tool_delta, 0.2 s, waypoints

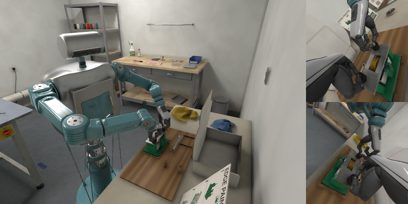R 3 606 744, 0 100 0, 60 0 80, 2, tips 18 33 106, 19 56 108, 6 44 72. L 58 606 855, 0 100 0, -55 0 83, 2, tips 18 -34 106, 19 -58 108, 6 -43 70. Base. Camera 721, -1 45 89, 100 2 0

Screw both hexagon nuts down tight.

R501500501499500539498t501505498i501493496m500500497 L501499500500501540498t501494497i501506497m500500497 B500500500
